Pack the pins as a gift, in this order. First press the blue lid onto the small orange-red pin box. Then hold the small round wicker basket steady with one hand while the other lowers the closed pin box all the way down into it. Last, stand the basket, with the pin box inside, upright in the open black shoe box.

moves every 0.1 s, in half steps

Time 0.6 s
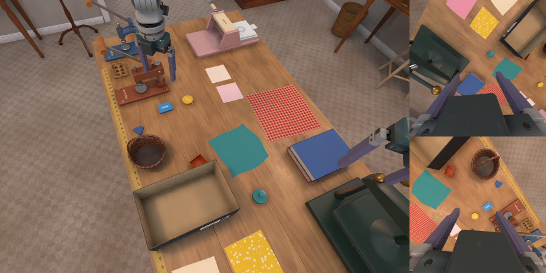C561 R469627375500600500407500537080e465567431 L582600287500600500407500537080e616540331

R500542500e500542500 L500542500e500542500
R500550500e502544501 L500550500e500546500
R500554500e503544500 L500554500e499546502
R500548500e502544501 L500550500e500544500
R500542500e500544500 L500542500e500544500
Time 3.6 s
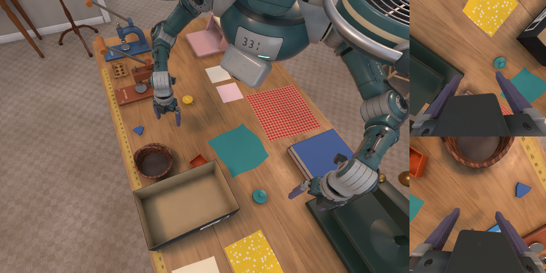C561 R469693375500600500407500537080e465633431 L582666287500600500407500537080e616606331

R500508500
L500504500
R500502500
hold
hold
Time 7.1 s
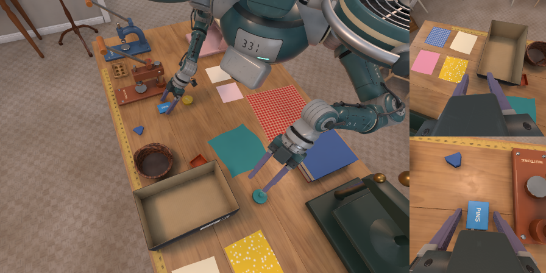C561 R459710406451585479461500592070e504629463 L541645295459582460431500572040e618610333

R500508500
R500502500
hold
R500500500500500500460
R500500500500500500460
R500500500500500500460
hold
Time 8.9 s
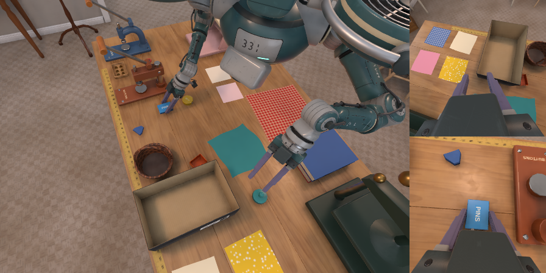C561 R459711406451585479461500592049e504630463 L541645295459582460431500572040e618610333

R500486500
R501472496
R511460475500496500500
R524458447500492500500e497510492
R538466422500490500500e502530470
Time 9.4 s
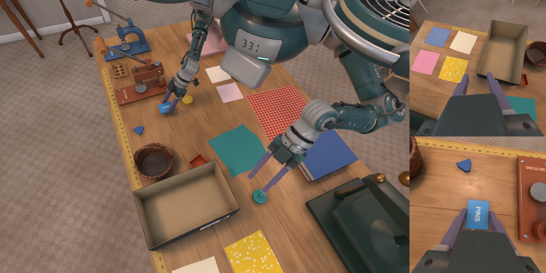C561 R463702399452585478458500591049e504630463 L541645295459582460431500572040e618610333

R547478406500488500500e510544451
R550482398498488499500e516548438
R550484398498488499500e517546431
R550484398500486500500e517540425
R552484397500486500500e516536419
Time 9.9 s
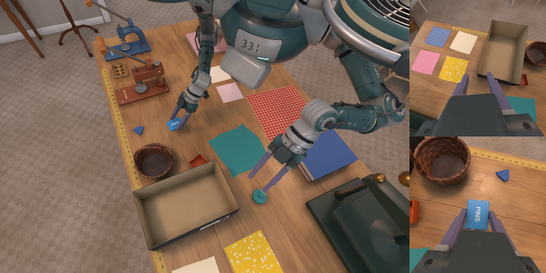C561 R476698373455585473448500585049e508641447 L541645295459582460431500572040e618610333

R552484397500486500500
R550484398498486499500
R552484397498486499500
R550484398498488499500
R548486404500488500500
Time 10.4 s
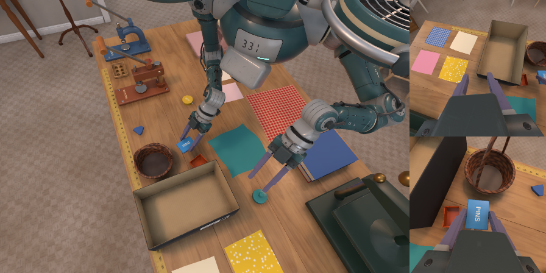C561 R489694346458585468438500579049e513646423 L541645295459582460431500572040e618610333

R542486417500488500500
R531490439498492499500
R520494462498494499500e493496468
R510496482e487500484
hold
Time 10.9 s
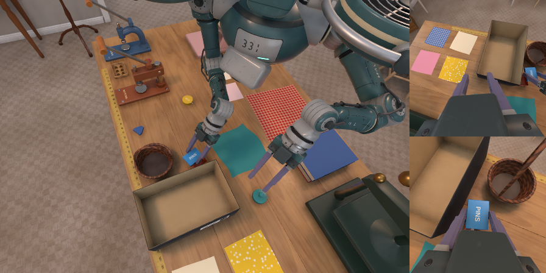C561 R495692334460585465434500575049e513645410 L541645295458582460431500572040e618610333

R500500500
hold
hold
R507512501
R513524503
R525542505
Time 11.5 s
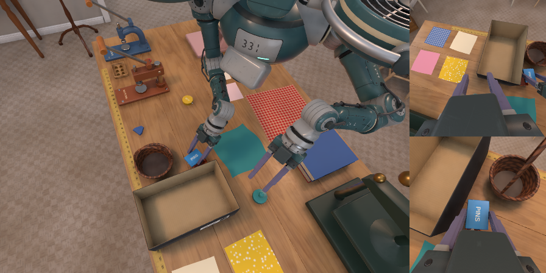C561 R497695335460585465434500575049e514646411 L541645295459582460431500572040e618610333

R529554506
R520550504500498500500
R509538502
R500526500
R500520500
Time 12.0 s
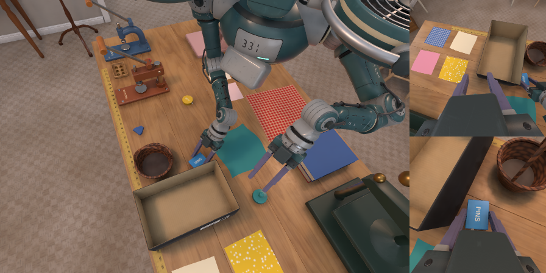C561 R500705335460585465433500575049e515645411 L541645295458582460431500572040e618610333

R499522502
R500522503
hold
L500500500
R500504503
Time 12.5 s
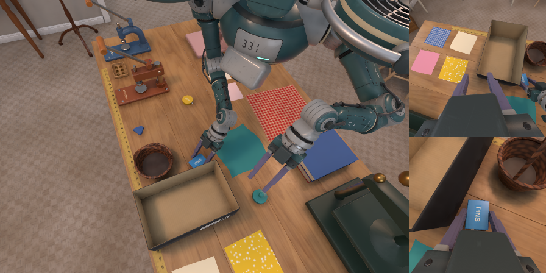C561 R500707335459584464434500575049e515645410 L541645295458582460431500572040e618610333

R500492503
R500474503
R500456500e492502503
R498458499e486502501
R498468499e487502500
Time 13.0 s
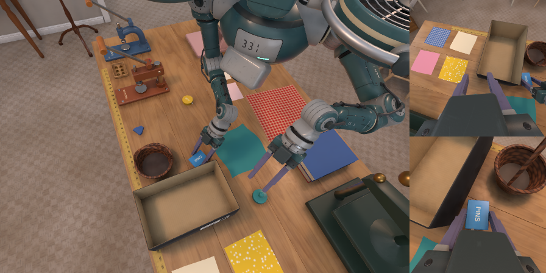C561 R500699335461585465433500575049e513646411 L541645295458582460431500572040e617610333

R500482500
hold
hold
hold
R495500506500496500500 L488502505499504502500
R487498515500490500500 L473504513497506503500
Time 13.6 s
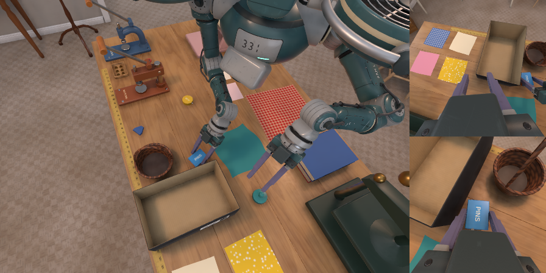C561 R499697336461585464432500573049e512646412 L539645295457581461432500574040e617610333

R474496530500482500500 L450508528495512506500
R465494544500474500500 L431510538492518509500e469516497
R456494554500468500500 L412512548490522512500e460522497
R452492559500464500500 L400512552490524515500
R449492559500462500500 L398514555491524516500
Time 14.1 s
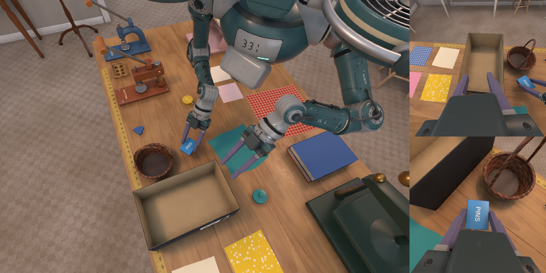C561 R489696349472585455415500553049e499647429 L518648306443574463446500584040e608616332

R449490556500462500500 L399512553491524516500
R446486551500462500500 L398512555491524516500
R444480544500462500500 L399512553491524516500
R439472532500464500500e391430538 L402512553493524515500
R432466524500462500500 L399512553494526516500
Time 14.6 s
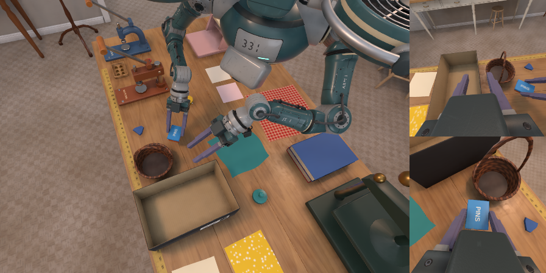C561 R475690360489585448402500521049e474634445 L492651321427562473465500594040e592623335

R426456510500462500500 L396512553496526517500
R425450502500464500500 L400512552496524517500
R427446490500468500500 L409512548496522517500
R435450484500472500500 L420510542495520515500
R452460482500480500500 L443508530499514510500
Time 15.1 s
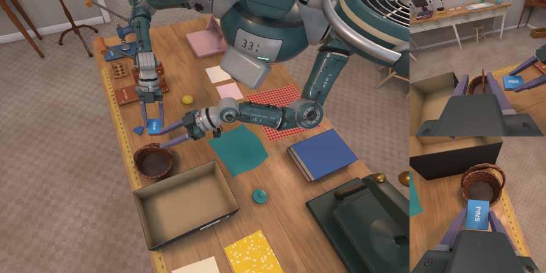C561 R456678359504585447400500491049e450608443 L468654333415550487485500599040e576626341

R469474487500488500500 L463504518499508507500
R487488494 L485504508500504503500
L495502503
hold
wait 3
R502502501
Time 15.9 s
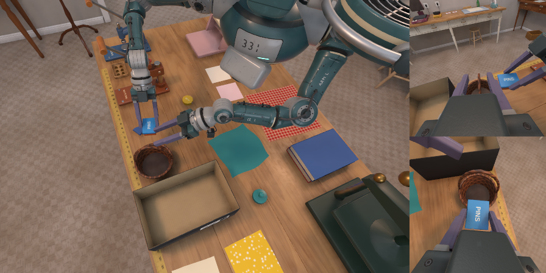C561 R454675358506585447401500488049e447602440 L465655335413549489487500599040e572625343

hold
hold
hold
R500504500 L500504500
R500518500e502522501 L500518500e500512494
R500536500e500538500 L500536500e500530494
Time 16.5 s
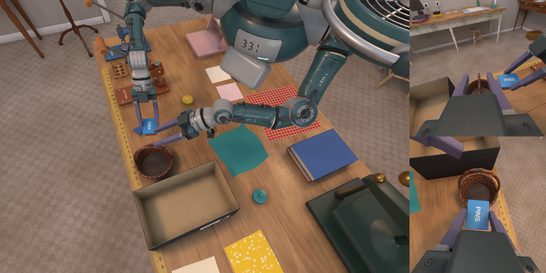C561 R454677358506585447401500488049e447604441 L465656335413549489487500599040e572626343

R501546498e500548500 L501546498e500544497
R500546500e501548498 L500546500e500546500
R500542500e498542499 L500542500e501544498
R500528500e498528499 L500528500e500532497
Re498510499
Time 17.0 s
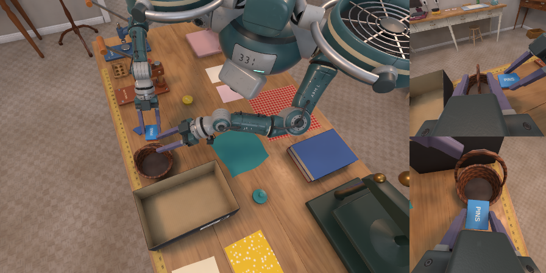C561 R454688358506585447401500488049e447615441 L465667335413549489487500599040e572637342

hold
hold
hold
hold
L490506499
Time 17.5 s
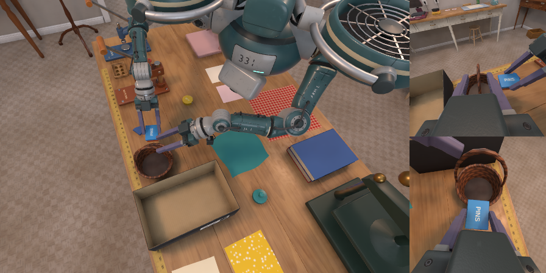C561 R454688358506585447401500488049e447615441 L465667335413549489487500599040e572637342

L477512499
L462520499499502502500
L453526497
L459524496
L471514497
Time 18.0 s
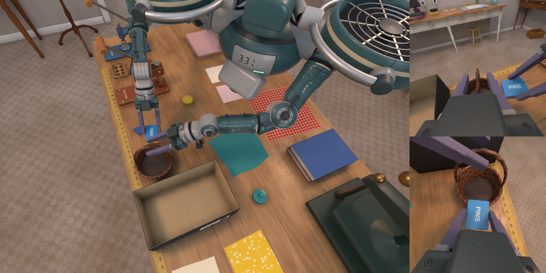C561 R454688358506585447401500488049e447615441 L455673334413548490488500599040e562634346

L487508497
hold
hold
L500500500500500500460
hold
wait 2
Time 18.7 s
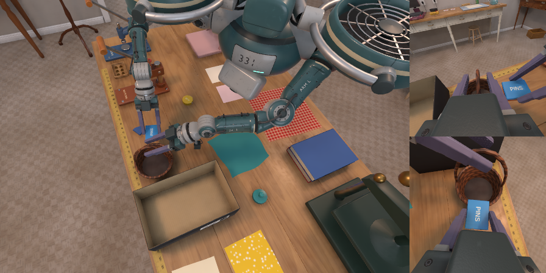C561 R454688358506585447401500488049e447615441 L454673334413548490488500599035e560633347

hold
hold
hold
hold
hold
hold
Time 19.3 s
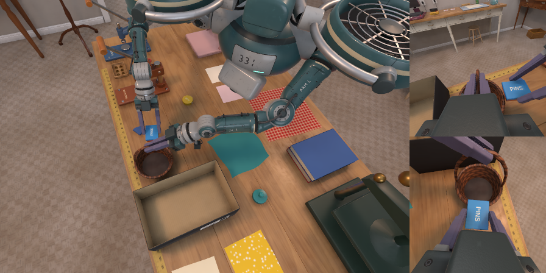C561 R454688358506585447401500488049e447615441 L454673334413548490488500599007e560633347

R500502487
R502504473
R506504450
R508506433
R510512421
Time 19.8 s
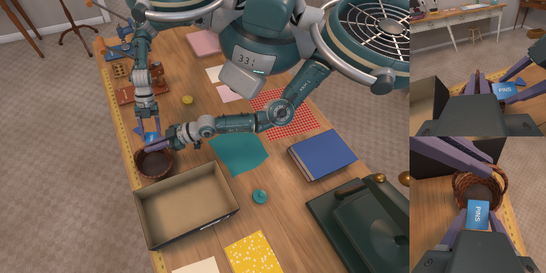C561 R455689348507585447401500488049e450627435 L454673334413548490488500599007e560633347

R510520424
R506536447
R503552471
R500558487
R501554493
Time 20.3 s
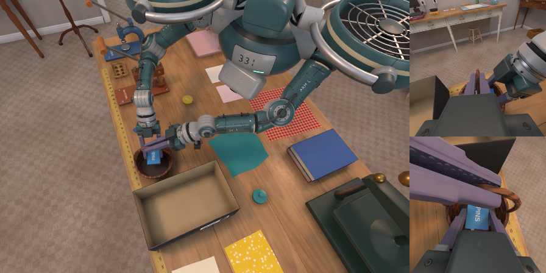C561 R457699336507585447401500488049e456639422 L454673334413548489488500599007e560633347

R500540494
R500526497502500501510
R498512499500500500509
hold
hold
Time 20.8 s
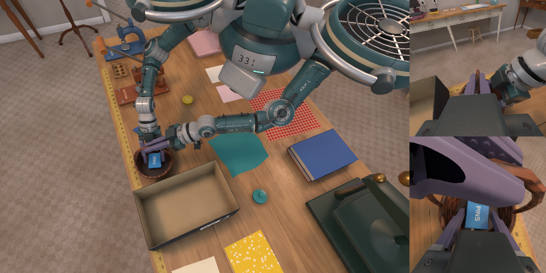C561 R457706335507585447401500487058e458642421 L454673334413548490488500599007e560633347

R500500500
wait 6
R498498499
hold
hold
hold
R500488503
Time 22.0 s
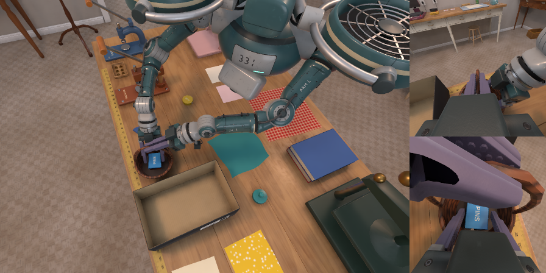C561 R456705335507585447401500488058e458642420 L454673334413548490488500599007e560633347

R499472507
R497452519
R497438534
R490436560
R488448579
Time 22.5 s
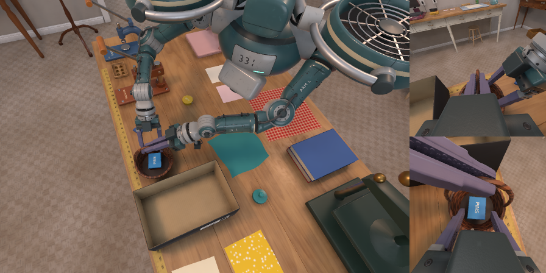C561 R455693342506585447401500488058e453634429 L454673334413548490488500599007e560633347

R489462583
R490472576
R495480559e467376514 L498492499
R497486540e470374480 L498480499
R502492523e482412469 L500454500
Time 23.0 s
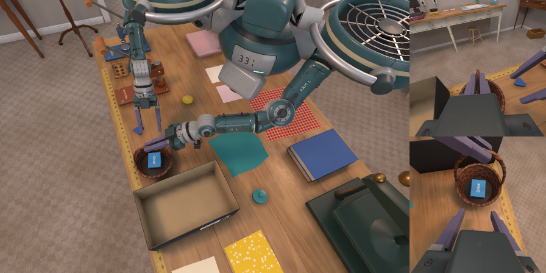C561 R453686359506585447401500488058e444605438 L454671334413548489488500599007e560633346

Re490458481 L502432501
L500412500
L500402497
L511398491500498500500
L524402478500494500500
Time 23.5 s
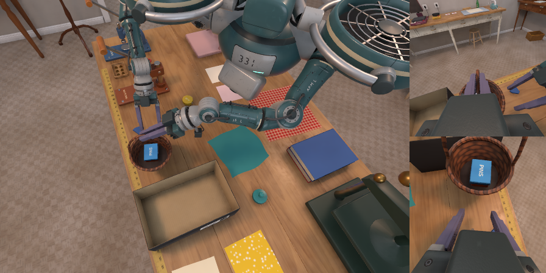C561 R453685361507585447401500488058e443600435 L455649333413549489488500599007e562625340

R500500500 L544418461499492502500
L561440444499488502500
L573468433502486501500
L578486427502484501500e571498469
L579498426500484500500
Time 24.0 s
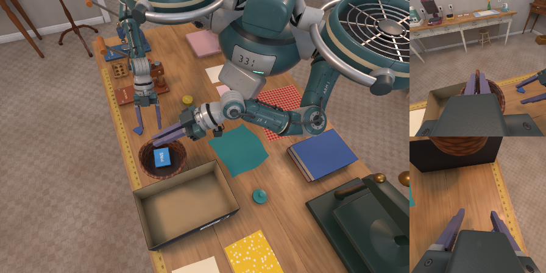C561 R453685361507585447401500488058e443600435 L471635319415548480477500597007e575622331

L581502424500486500500
L582502426500486500500
L582502426500484500500
L574506432500484500500
L565510440500486500500
